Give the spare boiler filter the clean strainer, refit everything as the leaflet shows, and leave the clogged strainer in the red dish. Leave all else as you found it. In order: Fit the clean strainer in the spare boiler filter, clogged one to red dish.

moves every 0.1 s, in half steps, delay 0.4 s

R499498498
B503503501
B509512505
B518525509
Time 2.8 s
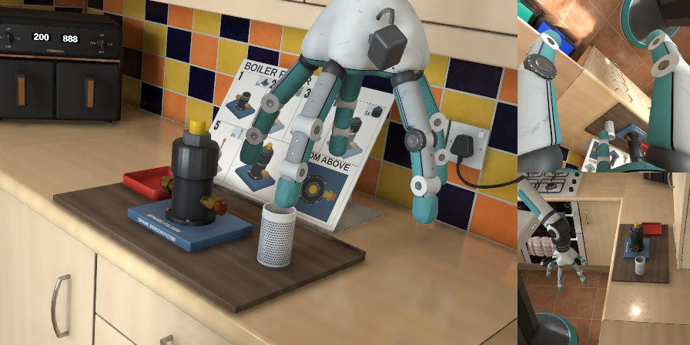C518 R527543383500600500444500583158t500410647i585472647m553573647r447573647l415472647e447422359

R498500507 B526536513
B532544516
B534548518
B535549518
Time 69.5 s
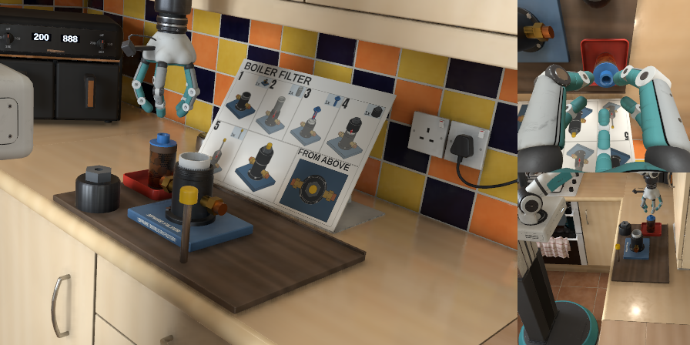C518 R464577569500600500515500599053t500465647i533489647m520528646r480528647l467489647e440473478

hold
R500510496t500502500i498501500m499499500r501498500l502501500
R500522496t500505500i495502500m497496500r503496500l505502500
R499534494t500505500
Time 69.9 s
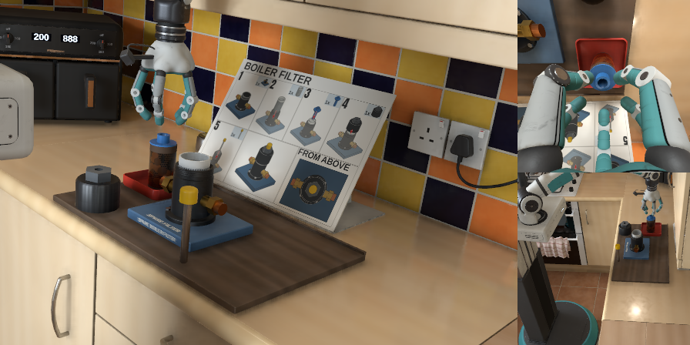C518 R464580569500600500515500599053t500465647i533489647m520528646r480528647l467489647e440474479

R500534496t500501500i498500500m500499500r500499500l501500500
R500532496t500505498i493502498m497495498r504494498l507502498
R500524496500500500500t500502500i499500500m499499500r501499500l502501500
R500514496t500503499i495501498m497497499r502497498l504502498
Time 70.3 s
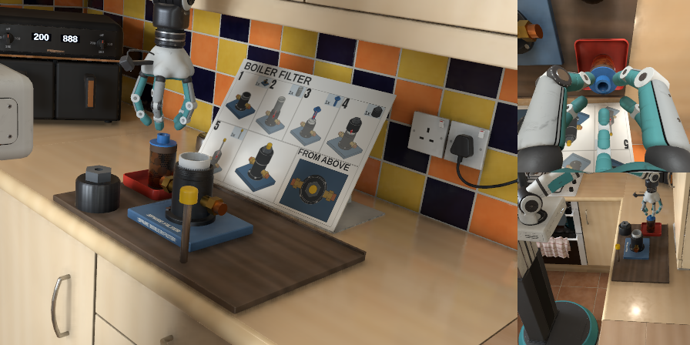C518 R464584569500600500515500599046t500469647i530491647m518525646r482526647l470490647e440476479

Rt500507498i490503496m494492497r506492496l509503496
Rt500499501i501500501m501501501r499501501l499499501
Rt500499501i502499502m501502502r498502502l498499502
Rt500500501i501500502m501501502r499501502l499500502
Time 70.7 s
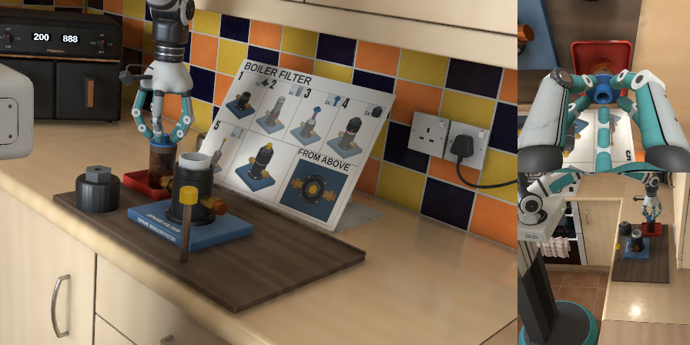C518 R464590568500600500515500599040t500472646i526492646m516523646r484523646l474492646e440480481

Rt500504500i497501501m498497501r502498501l503501501
Ri496502500m497496500l504501500
Rt500504500i495502500m497496500r502497500l504501500
Rt500504500i495502500m497495500r503496500l505502500
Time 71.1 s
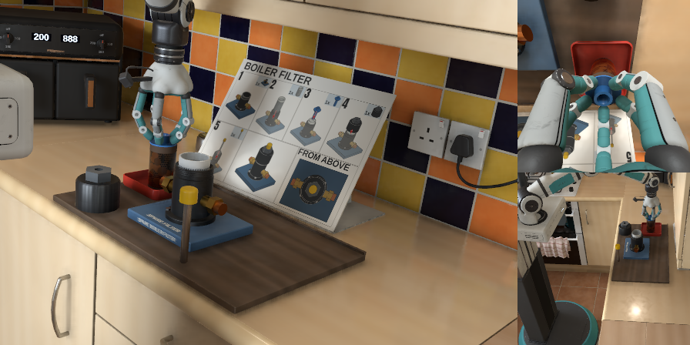C518 R464590568500600500515500599038t500473646i524492646m516522647r484522646l475492646e440480481

Rt500504500i495501500m497496500r503496500
Rt500504500i495501500m497495500r503496500l505502500
Rt500504501i499500500m496495500r503496500l501500500
Rt500501500i497501499m499498499r501499499l502501499
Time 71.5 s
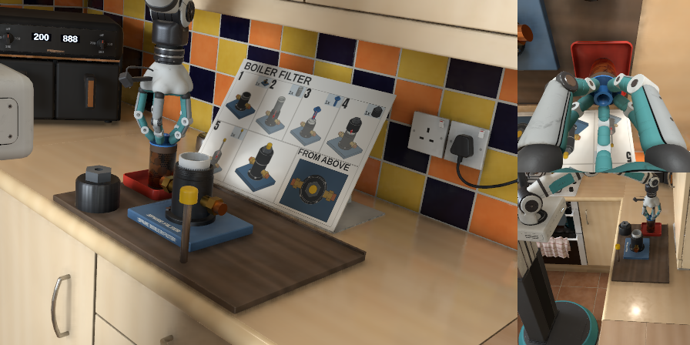C518 R464590568500600500515500599027t500478646i519494647m512517647r487518647l480493647e440480481

Rt500505497i490503495m495493495r505493496l509503495
Rt500509494i483505491m491488491r509488492l516505491
Rt500512493i480506488m489485489r511484489l520506489
hold
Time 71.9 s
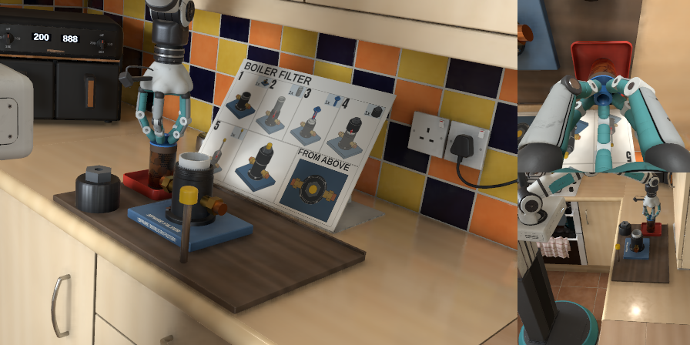C518 R464590568500600500515500599021t500481648i518494648m510514648r488516648l481494648e440480481

hold
R500478496r511486490
R500458496
R501432497
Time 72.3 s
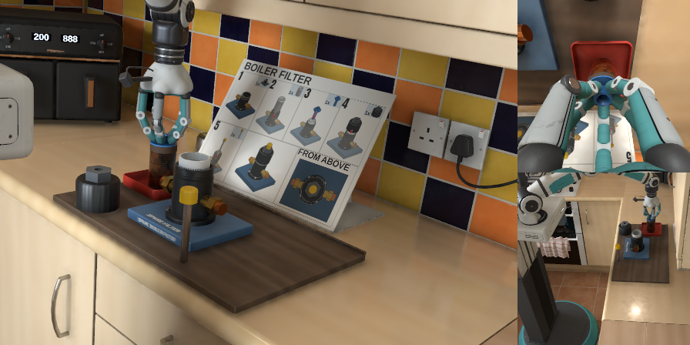C518 R464590568500600500515500599019t500482646i516495647m510513646r489515646l482495647e440480481

R500416496
R501406497
R501406494
R506410482
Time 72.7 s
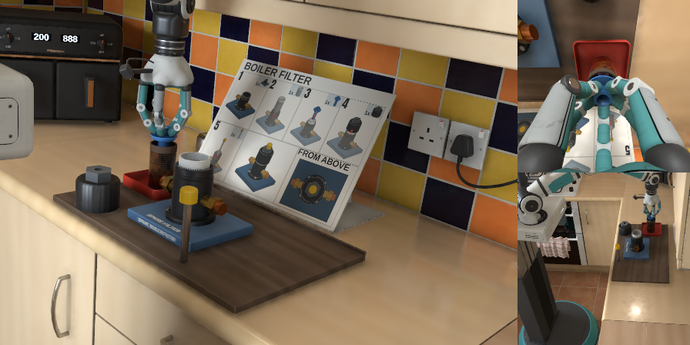C518 R464582568500600500515500599019t500482646i516495647m510513646r489515646l482495647e440475479

R512418466
R525446437l519504489
R536474411
R543490395
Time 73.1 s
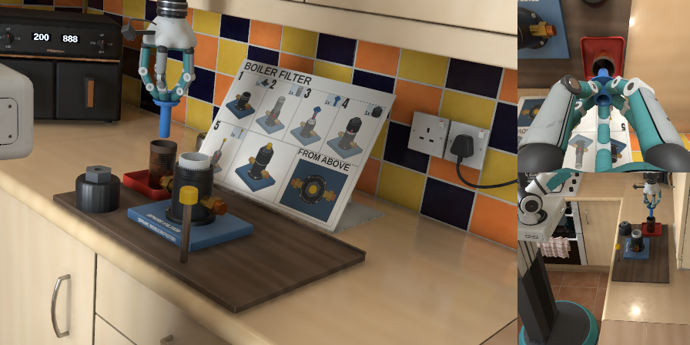C518 R464563567500600500515500599019t500482646i516495647m510513646r489515646l482495647e439464474

R545494394
R542498394
R543500395
R541506399
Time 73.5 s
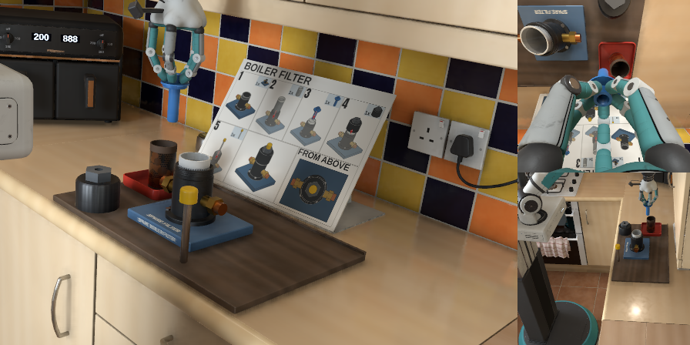C518 R471556551500600501515500599019t500482646i516495647m510513646r489515646l482495647e441449463

R537520408
R525544437
R513564468
R504572488
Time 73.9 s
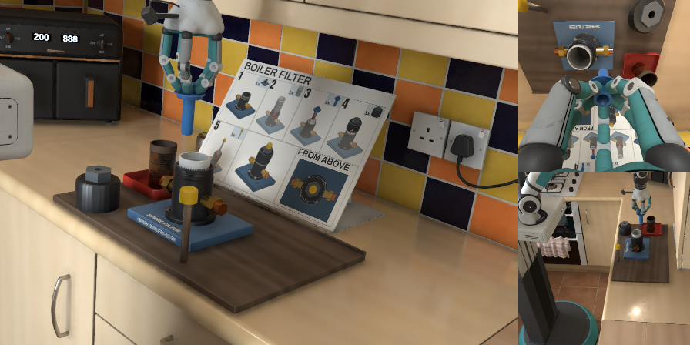C518 R480557529500600501515499599019t500482646i516495647m510513646r489515646l482495647e444439451

R500566496
R498552497
R500536496
R500518496
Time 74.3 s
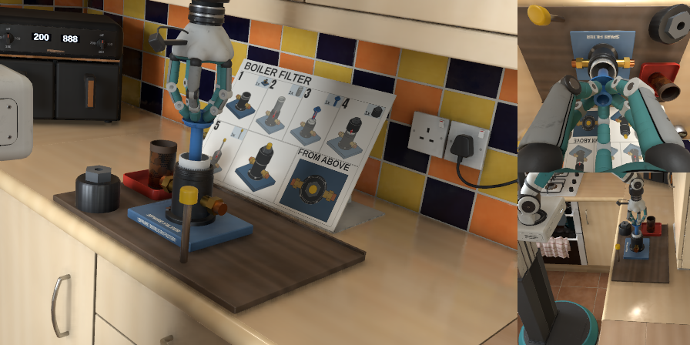C518 R484569521500600500515500599019t500482646i516495647m510513646r489515646l482495647e447441452

hold
hold
hold
R499502498
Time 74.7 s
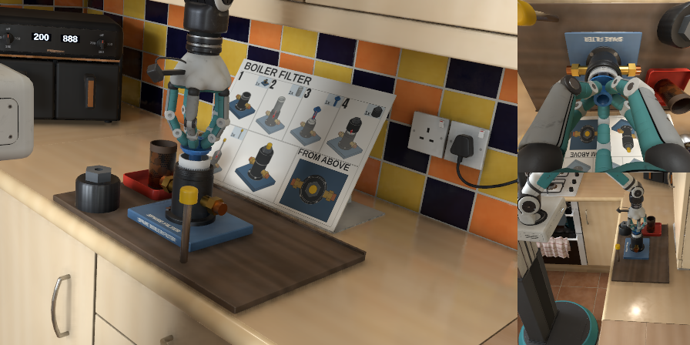C518 R484578521500600500515500599019t500482646i516495647m510513646r489515646l482495647e449445455

R499506498
R499508498
R499508498
R500508496m489487490l519503489
R500506496
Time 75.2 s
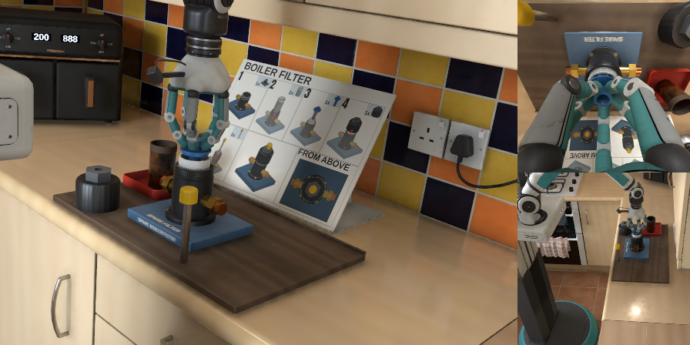C518 R484579521500600500515500599019t500482646i516495647m510513646r489515646l482495647e449446456

R501504497
hold
hold
Rt500509495i485504491m492490493r508489493l514503492
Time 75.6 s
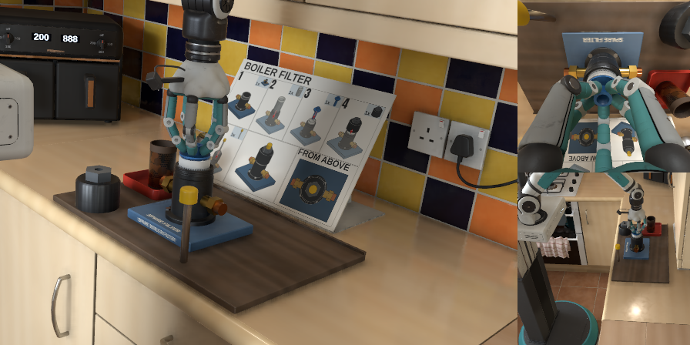C518 R484581521500600500515500599019t500482646i516495647m510513646r489515646l482494647e450447457

Rt500503499i495502498m497497498r503496498l505501498
Rt500499500i501500500m500501500r500501500l499500500
hold
Rt500499500i501500500m500501500r500501500
Ri501500500m501501500l500499500
Rt500497500i503499500m502502500r498502500l498499500
Rt500492500i509497500m505507500r496506500l493497500
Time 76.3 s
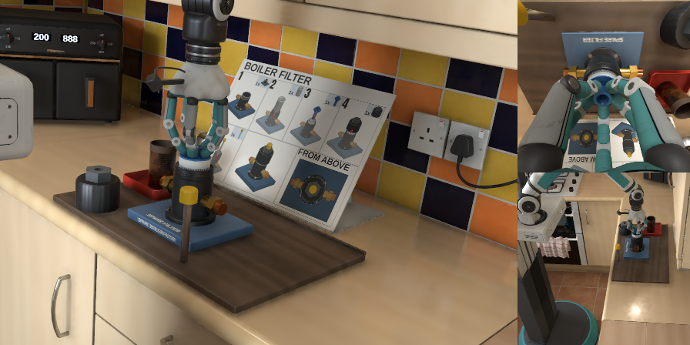C518 R484581521500600500515500599023t500480646i518494647m511515647r488516647l480494647e450447457

Rt500489500i513496500m506509500r494508500l489496500
Rt500493500i513496499r495507500l488496499
Ri511497499m504505500r496506500l490497499
Ri504499500m503503500r497504500l495499500
R500496496i498500501m502503500r499501500l501501501
R500486496i496501501m501501500r501499500l504501501
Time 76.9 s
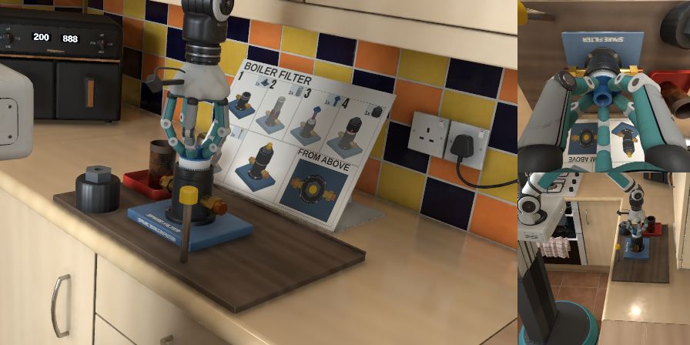C518 R484581521500600500515500599038t500471646i526492646m515521646r484522646l474491646e450447457

R500474496i496501500
R501460497500496500500m499499500
R498452497500492500500t500497500i501500500m501501500r499502500l498500500
R487450501500480500500t500494500i505498500m503504500r497505500l494499500
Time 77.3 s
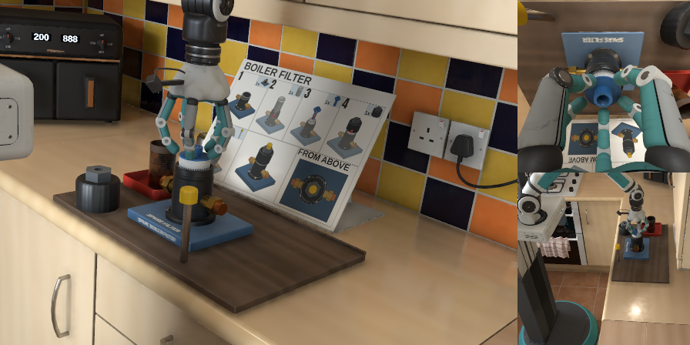C518 R484581521500600500515500599046t500470646i532490647m518525646r481526646l468490646e449446456

R471456506500470500500t500491500i509497500m505507500r495507500l491497500
R449472513500466500500t500490500i511497500m507509500r493509500l490496500
R432490519500464500500t500489500i511496500m507510500r493509500l489496500
R424500522500464500500t500489500i511496500m507510500r493510500l489496500
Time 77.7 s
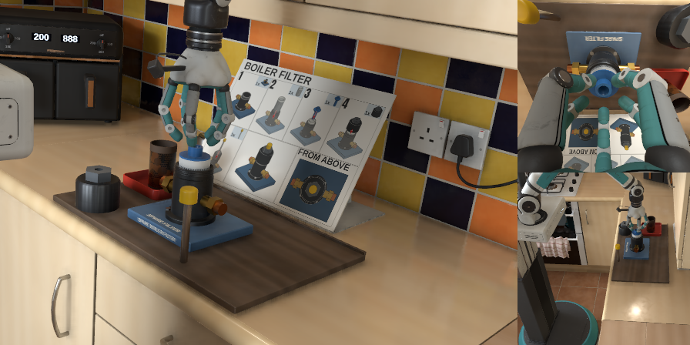C518 R483573521500600500511500599046t500468646i530490647m518525646r482525646l470490647e447442453

R422500523500464500500t500489500i511496500m507510500r493510500l489497500
R422500523500464500500t500489500i511496500m507510500r493510500l489497500
R423500520501464502500t500491500i509497500l491497500
R423500520501464502500t500495500
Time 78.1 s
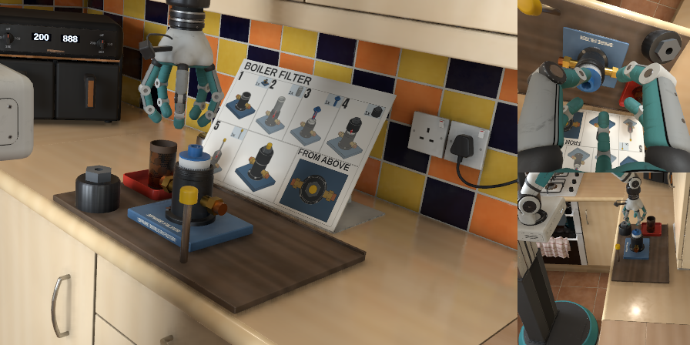C518 R472568525500600500485500599071t500456647i541486647m526535646r474535646l459486647e440440453

R424502522500464500500r498502500
R427514522500464500500i501500500r499501500
R435528520501464502500
R455548511501466502500
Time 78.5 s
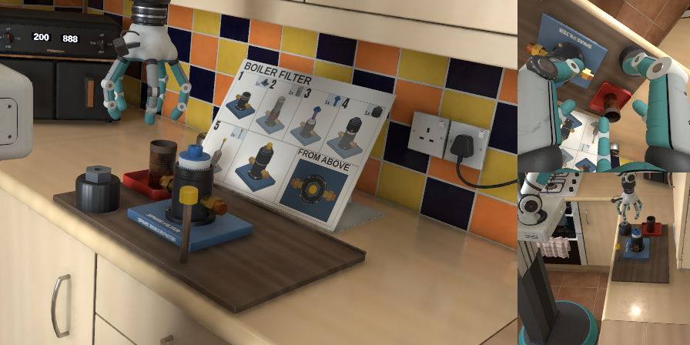C518 R455569530500600500459500591096t500443647i553482647m533545646r467545646l447483647e433440455

R476562503500466500500
R492562498500464500500
R498552497501464502500
R501538497503464501500
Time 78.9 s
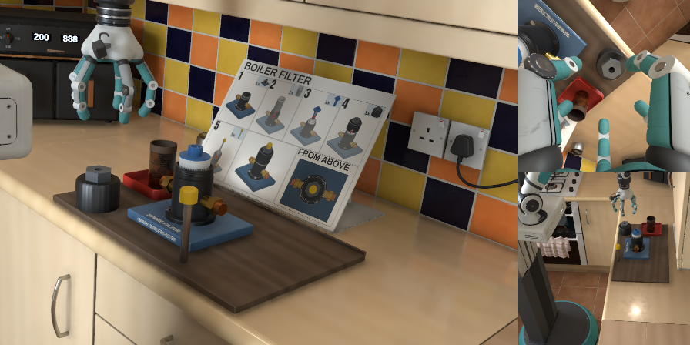C518 R440573535500600500436500577099t500443647i555482647m534546646r466546646l445482647e428444461

R501526497502468499500
R498512497500480500500
hold
hold
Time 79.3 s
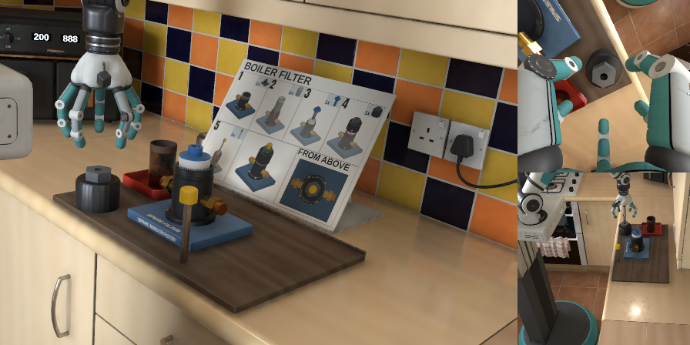C518 R439586536500600499419500558099t500443647i555482647m534546646r466546646l445482647e429450466

hold
R502516496502494499500m500499500l501500500
R502536496502490499500t500506499i491503499m495492499r505493499l509503499
R500548496500488500500t500501500i499501500m499499500r501499500l501501500
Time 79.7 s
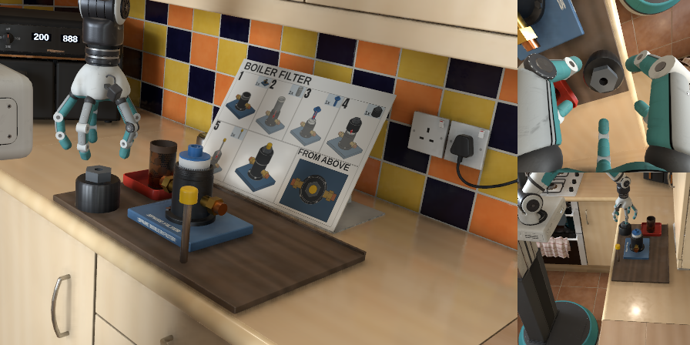C518 R439589536500600500412500547099t500443647i555482647m534546646r466546646l445482647e429451467

R500548496500488500500t500505500i494502500m496495500r504495500l506502500
R500550496500488500500t500499501i502499501m501502501r499501501l498500501
R501548497502488499500i501499500l499500500
R499542498503488501500
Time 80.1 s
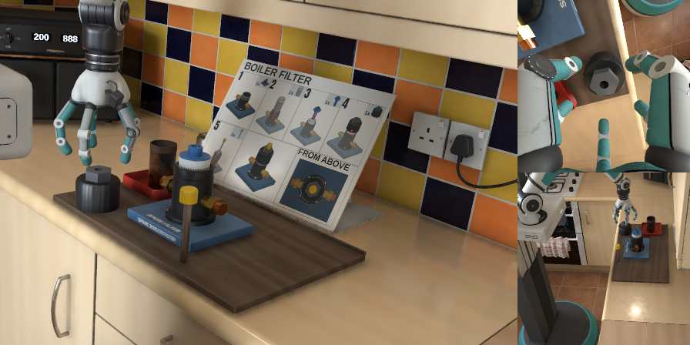C518 R439594536500600500410500543092t500445646i551483646m531543646r468544646l449483646e429455470

R498534497501490502500r499501500
R501520497500494500500i501500500
hold
hold
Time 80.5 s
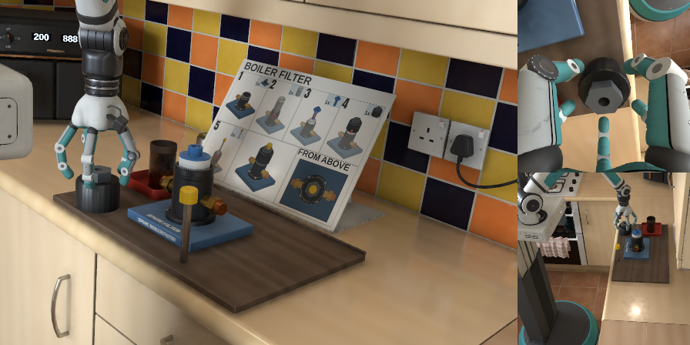C518 R439605536500600500406500535092t500445647i551483647m532543647r468544647l449484647e430461474

Rt500502500i498501500m499499500r501499500l502500500
Rt500505500i495502500m497496500r503496500l505501500
hold
Rt500506500i495502500m497496500r503496500l505502500
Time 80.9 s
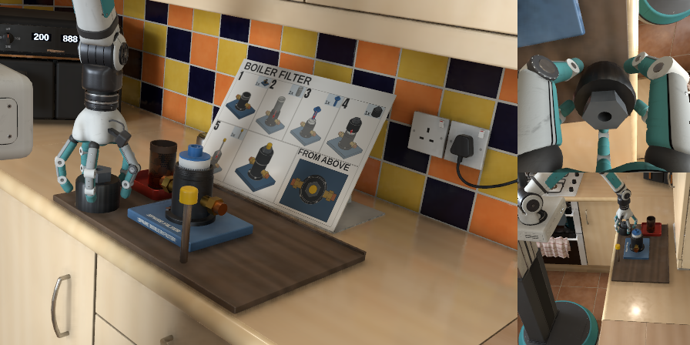C518 R439609536500600500405500531093t500445647i552483647m532544647r468544647l448483647e430464476

Rt500506500i495502500m497496500r503496500l505502500
Rt500506500i495501500m497496500r503496500l505502500
Rt500506500i495501500m497495500r503496500l505502500
Rt500505499i495501499m496495499r504495499l505502499
Rt500513496i483506495m489485495r511485495l517505495
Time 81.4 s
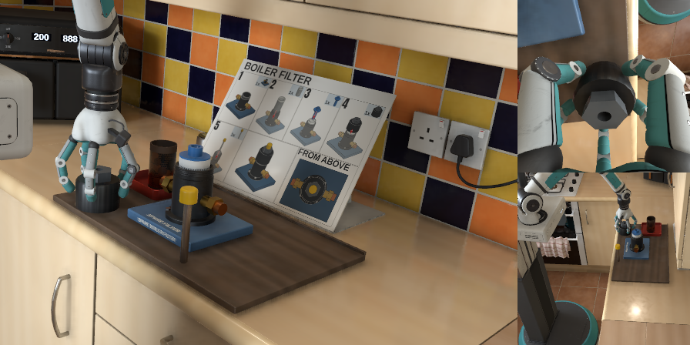C518 R439609536500600500405500531083t500451647i547485647m529540647r471540647l453485647e430463476

Rt500521492i473509490m482476489r518476489l527509490
Rt500524491i469510488m480473487r520473487l531510488
Rt500523492
Rt500522492i471510489l529509489
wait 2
R500480496500488500500
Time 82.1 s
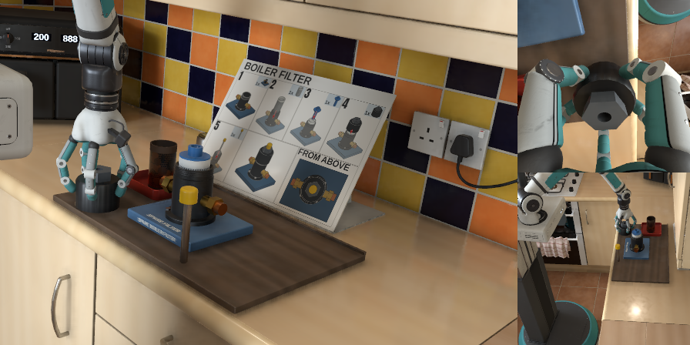C518 R439609536500600500405500531075t500456646i543486646m527537646r473537646l457486646e430464476

R500462496500476500500
R499438498502472499500
R499420498500472500500
R501406497500472500500
R501404497500472500500
R500402496500470500500
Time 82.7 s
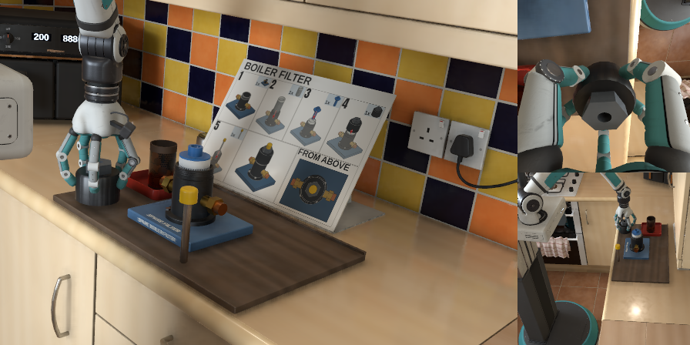C518 R439602536500600500402500518075t500456646i543486646m527537646r473537646l457486646e430459473

R502402496500470500500
R512406493500472500500
R530414488498472501500
R557436478498472501500
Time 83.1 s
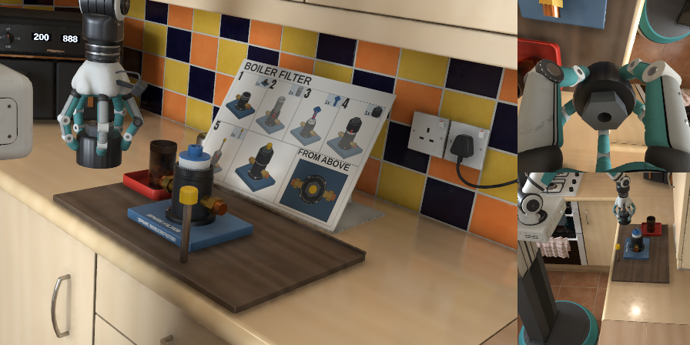C518 R439582536500600501400500497075t500456646i543486646m527537646r473537646l457486646e428447464

R584460471500472500500
R595482467500472500500
R598494465500472500500
R598498465499472498500
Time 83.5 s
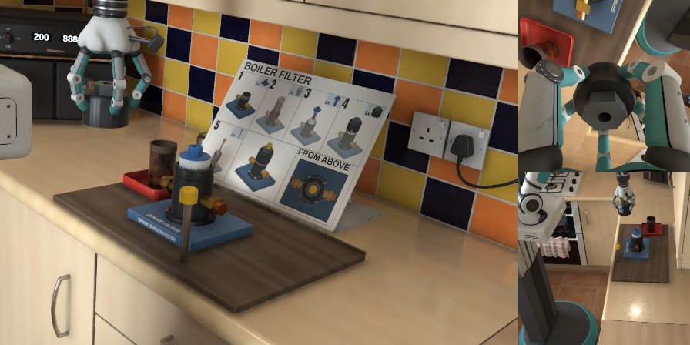C518 R445565533500600500403500476075t500456646i543486646m527537646r473537646l457486646e430438455

R598498465499472498500
R590500467499472498500
R581506471502472499500
R553520479502470499500
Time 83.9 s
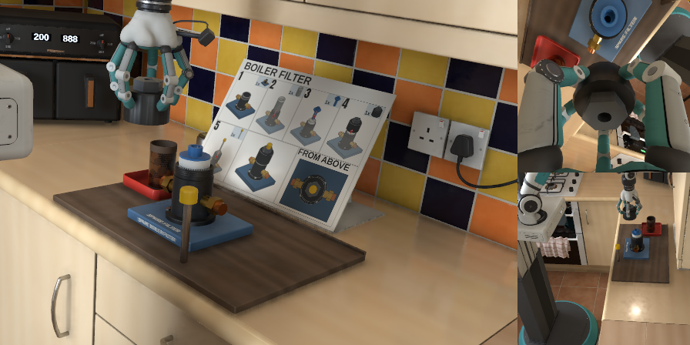C518 R466563527499600500410500456075t500456646i543486646m527537646r473537646l457486646e438437451

R528534487499470498500m479474487r520475488
R510538494499472498500
R502534496502474499500
R500520496502484499500
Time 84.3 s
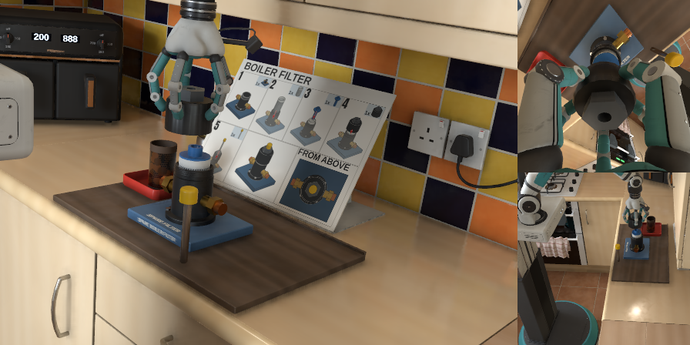C518 R483565521499600501422500438075t500456646i543486646m527537646r473537646l457486646e446439450

hold
hold
hold
R499496498
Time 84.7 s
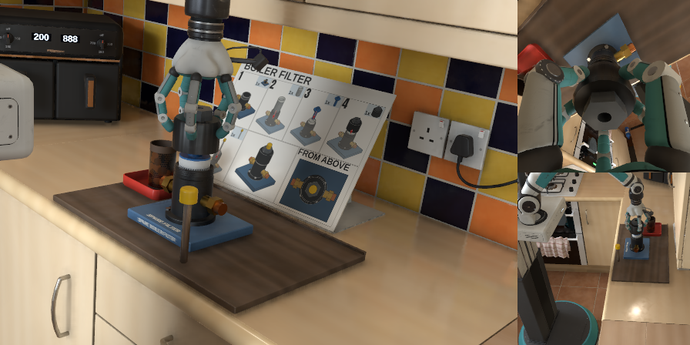C518 R484572521500600500434500425075t500456646i543487646m527538646r473537646l457486646e448442453

hold
R499496498
R499496498
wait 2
R501508497
R501520497
